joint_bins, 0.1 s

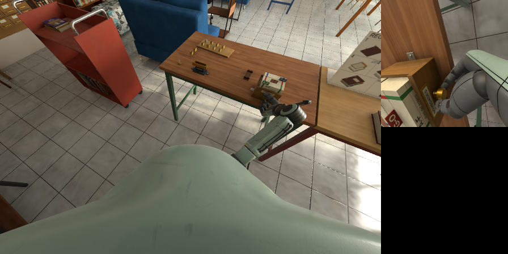R joints 53 29 93 34 -88 125, 622 -449 45, 99 10 -12, -10 -19 -98, 10, tips 17 35 149, 21 77 150, 8 53 77, -13 50 69. Torso joints 468. Base. Camera 96 0 631, 49 0 -87, 0 -100 0

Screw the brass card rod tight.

121 127 135 105 128 120 31 128 125 128 128 131 128 128 128 128 128 128 128 128 128 128 128
